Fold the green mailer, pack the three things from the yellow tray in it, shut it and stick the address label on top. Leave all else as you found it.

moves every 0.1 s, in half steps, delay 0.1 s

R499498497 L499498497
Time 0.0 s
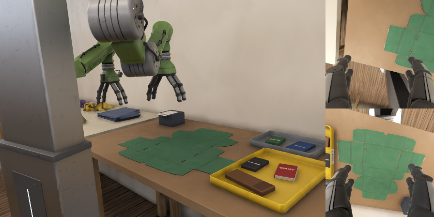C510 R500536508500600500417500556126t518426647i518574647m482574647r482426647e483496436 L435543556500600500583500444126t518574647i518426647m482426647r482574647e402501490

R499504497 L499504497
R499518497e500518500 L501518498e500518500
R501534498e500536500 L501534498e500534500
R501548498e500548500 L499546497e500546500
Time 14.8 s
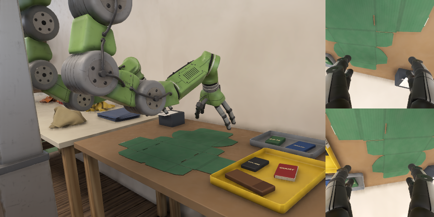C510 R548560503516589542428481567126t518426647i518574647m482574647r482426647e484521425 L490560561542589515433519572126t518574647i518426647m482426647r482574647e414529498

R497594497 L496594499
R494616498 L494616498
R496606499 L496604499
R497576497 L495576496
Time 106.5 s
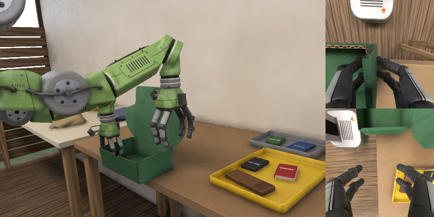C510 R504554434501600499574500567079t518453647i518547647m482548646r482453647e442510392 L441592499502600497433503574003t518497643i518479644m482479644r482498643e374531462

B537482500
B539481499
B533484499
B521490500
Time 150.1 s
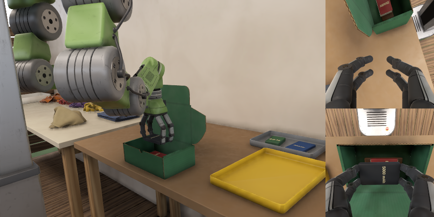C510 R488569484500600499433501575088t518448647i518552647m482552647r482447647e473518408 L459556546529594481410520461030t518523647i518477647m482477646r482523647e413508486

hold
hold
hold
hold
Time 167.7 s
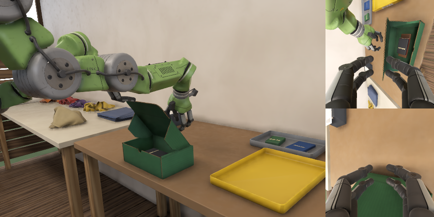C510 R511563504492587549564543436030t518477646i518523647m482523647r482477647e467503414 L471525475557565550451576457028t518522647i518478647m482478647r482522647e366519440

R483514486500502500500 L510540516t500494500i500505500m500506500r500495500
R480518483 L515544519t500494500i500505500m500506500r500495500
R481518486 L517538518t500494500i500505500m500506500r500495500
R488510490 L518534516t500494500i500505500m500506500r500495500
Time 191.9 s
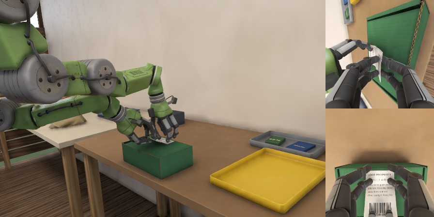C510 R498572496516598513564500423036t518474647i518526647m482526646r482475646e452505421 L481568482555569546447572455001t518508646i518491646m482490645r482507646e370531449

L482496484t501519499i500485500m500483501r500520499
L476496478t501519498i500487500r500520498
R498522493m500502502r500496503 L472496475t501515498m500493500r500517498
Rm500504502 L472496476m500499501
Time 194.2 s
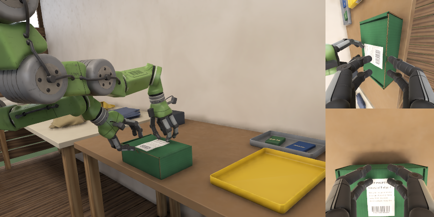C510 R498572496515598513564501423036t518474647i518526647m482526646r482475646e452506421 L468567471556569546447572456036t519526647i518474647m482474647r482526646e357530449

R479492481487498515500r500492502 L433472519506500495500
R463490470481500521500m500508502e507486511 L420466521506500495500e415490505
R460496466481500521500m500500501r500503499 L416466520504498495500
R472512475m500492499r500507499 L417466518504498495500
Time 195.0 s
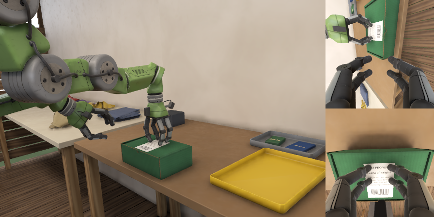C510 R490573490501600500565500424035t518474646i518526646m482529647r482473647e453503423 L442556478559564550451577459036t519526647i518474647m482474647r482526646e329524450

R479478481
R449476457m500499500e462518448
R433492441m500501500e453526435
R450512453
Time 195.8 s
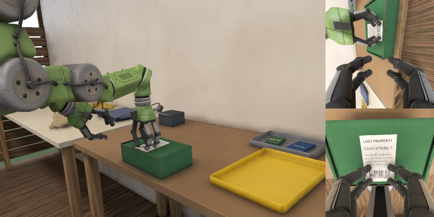C510 R479574480500600500565500424035t518474646i518525646m482526646r482474647e445508411 L442556478558564550451577459036t519526647i518474647m482474647r482526646e329523450

R499510496
R499494496
R501470492i500501501
R509436486500500500500
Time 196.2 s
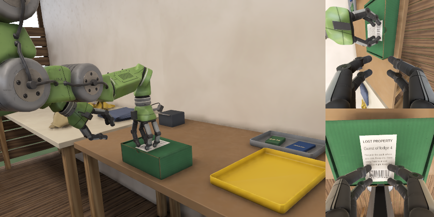C510 R479573480500600500565500424036t518474646i518526646m482526646r482474647e445508411 L443557478558564550451577459036t519526647i518474647m482474647r482526646e329523450

R521420467503500497500
R539428437506500494500e495496450
R553440412509500490500
R562448402507500490500 L499498496
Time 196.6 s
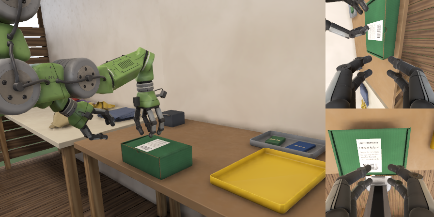C510 R485559471504600504565500424036t518474646i518527647m482526646r482474647e444504405 L443557478558564550451577459036t519526647i518474647m482474647r482526646e329523450

R564448403507500490500
R564448405507500490500e498496468 Le504544499
R553456418506500489500
R527476454
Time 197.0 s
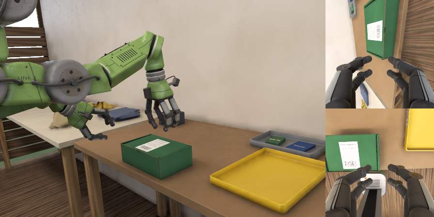C510 R498548452511599510565501424037t518474646i518527647m482526646r482474647e442505391 L443556478559564550451577459036t519526647i518474647m482474647r482526646e330526450

R507492483
hold
Re510544509
R499500497500500500500
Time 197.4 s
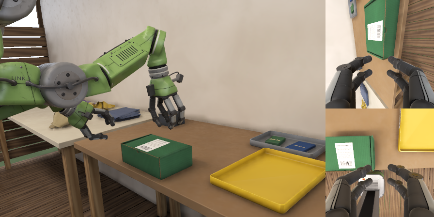C510 R501546448513599511565500424037t518474646i518527647m482526646r482474647e441506389 L443556478558564550451577459036t519526647i518474647m482474647r482526646e330529450

R499500497
L497498497
hold
L496498499
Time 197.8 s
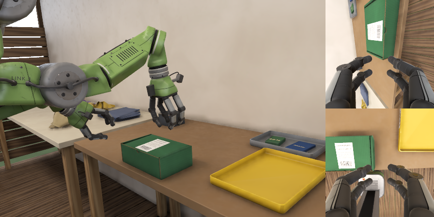C510 R501546448513599511565500424037t518474646i518527647m482526646r482474647e441506389 L443556478558564550451577459036t519526647i518474647m482474647r482526646e330529450

hold
hold
hold
hold
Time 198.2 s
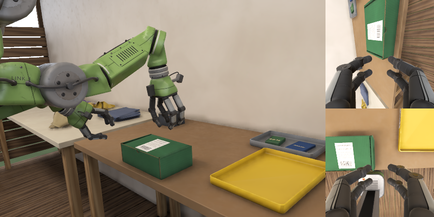C510 R501546448513599511565500424037t518474646i518527647m482526646r482474647e441506389 L442556478558564550451577459036t519526647i518474647m482474647r482526646e330528450

hold
hold
hold
hold
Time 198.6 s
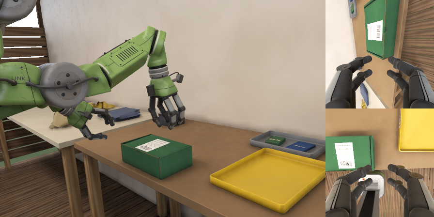C510 R501546448513599511565500424037t518474646i518527647m482526646r482474647e441506389 L442556478558564550451577459036t519526647i518474647m482474647r482526646e330528450

hold
hold
hold
hold
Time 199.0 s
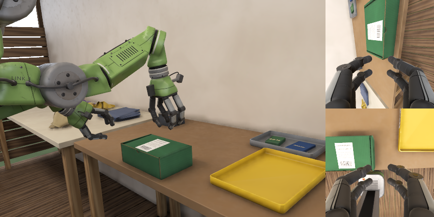C510 R501546448513599511565500424037t518474646i518527647m482526646r482474647e441506389 L442556478558564550451577459036t519526647i518474647m482474647r482526646e330528450

done
